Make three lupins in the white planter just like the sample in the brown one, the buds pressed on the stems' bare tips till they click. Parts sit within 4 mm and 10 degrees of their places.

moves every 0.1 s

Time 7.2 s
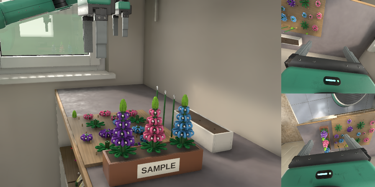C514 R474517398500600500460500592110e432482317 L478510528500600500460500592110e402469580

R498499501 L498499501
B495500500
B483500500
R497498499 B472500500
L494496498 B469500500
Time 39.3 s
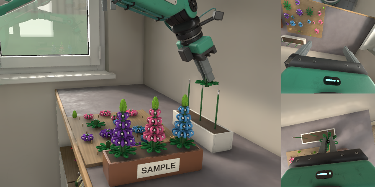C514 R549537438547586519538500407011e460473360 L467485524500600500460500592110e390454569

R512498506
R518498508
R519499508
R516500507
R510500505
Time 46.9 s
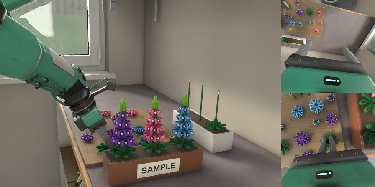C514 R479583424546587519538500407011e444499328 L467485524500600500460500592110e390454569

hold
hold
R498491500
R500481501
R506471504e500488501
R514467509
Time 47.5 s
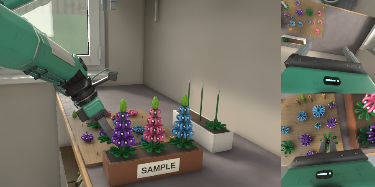C514 R481575425546587519538500407011e443496327 L467485524500600500460500592110e390454569

R528467515
R539470519
R544472522e520484524
R544472522e520483527
R544471522e519484527
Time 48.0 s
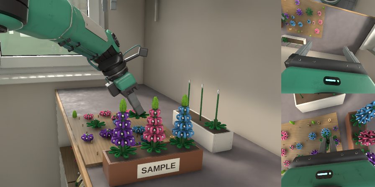C514 R502560436546587519538500407011e450488337 L467485524500600500460500592110e390455569

R543472522e519488529
R543472522e518488530
R544473522e517488531
R544472522e517489534
R544471522
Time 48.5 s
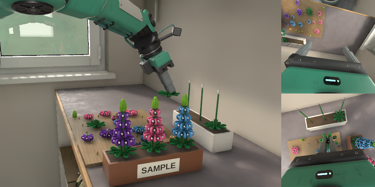C514 R525547448545587519538500407011e459482353 L467485524500600500460500592110e390454569

R542472521501500500500
R539474520
R530480515
R519487510
R509493504
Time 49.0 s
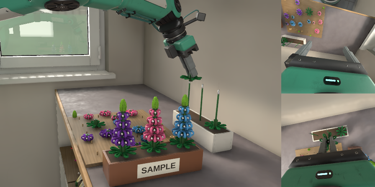C514 R541537456545587519538501407011e464480367 L467485524500600500460500592110e390454569

hold
hold
hold
R507499505
R516500509499500500500
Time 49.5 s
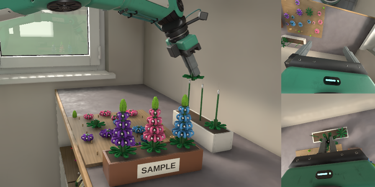C514 R544537457545587519538501407011e465480369 L467485524500600500460500592110e390454569

R520501511
R519501510
R513500508e505502520
R507500505
R502501502
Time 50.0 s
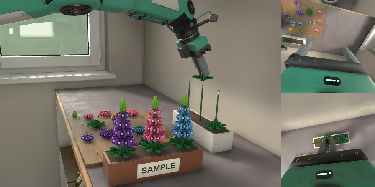C514 R552538461545587519538500407011e467481378 L467485524500600500460500592110e390454569

R500504501
R499506500
R499508500
R498510499
R498513499
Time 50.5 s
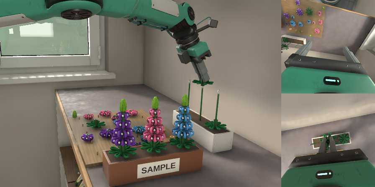C514 R552542461546587519538500407011e468483379 L467485524500600500460500592110e390454569

R499522498
R500532498
R500542499
R499548500
R498545500
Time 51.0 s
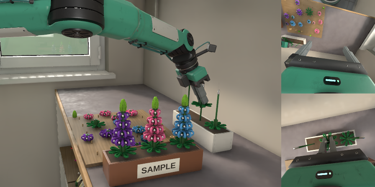C514 R552563461545587519538500407011e469491379 L467485524500600500460500592110e390454569

R498535499
R499519500e502509508
R499509500500500500513
hold
R498501500
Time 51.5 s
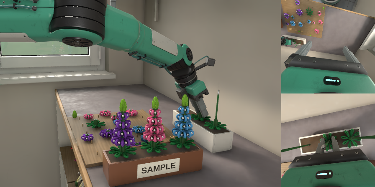C514 R552571461545587519538500407024e469496381 L467485524500600500460500592110e390454569

hold
hold
R499499500
hold
hold
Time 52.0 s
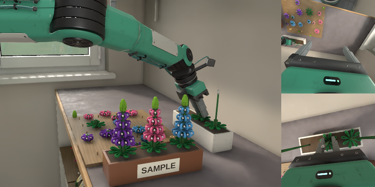C514 R552571461545587519538500407024e469496381 L467485524500600500460500592110e390454569

hold
hold
hold
R493492498
R487486496500500499506
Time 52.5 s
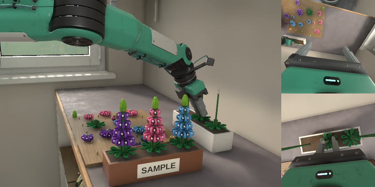C514 R551570460545587519538500407025e469495380 L467485524500600500460500592110e390454569

R479478494
R470476495
R459483499
R451496505
R447504509e496494490
